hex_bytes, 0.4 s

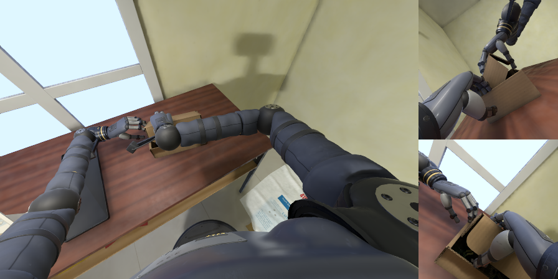R -203 471 388, -16 93 32, -42 -36 83, 94, tips 16 -8 124, 21 100 125, 4 100 125, -12 96 121, -28 97 106. L -297 519 412, 74 63 24, -60 78 -19, 36, tips 15 -21 125, 21 -72 125, 5 -72 126, -12 -73 122, -28 -74 109. Base. Head -16 54. Camera 1406, 0 81 59, 100 0 0

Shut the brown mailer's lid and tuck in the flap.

80D7D884D9978148026507FD8C78187F87718167FF7AE8028007D380B800800800800800800800800800C75800800800800800800800800800800800800800800800800800800800800
